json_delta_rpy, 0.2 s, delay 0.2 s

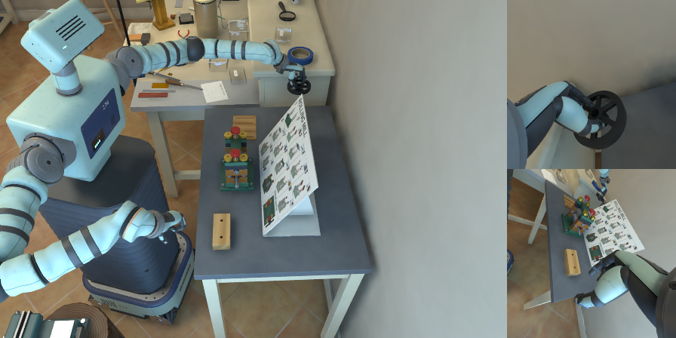R 404 -235 223, 0 0 -100, 51 86 0, 27, tips 12 12 105, 13 67 105, 5 37 62. L 610 568 168, 25 -11 -96, -75 -65 -12, 13, tips 12 -21 104, 13 -56 105, 6 -38 52. Base. Camera 746 -714 1113, -16 64 -75, 97 25 0

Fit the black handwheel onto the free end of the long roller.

{"left": {"position": {"x": -14.4, "y": -21.9, "z": 14.5}, "rotation": {"roll": 1.5, "pitch": 3.0, "yaw": -4.8}, "grip": 0.00}}
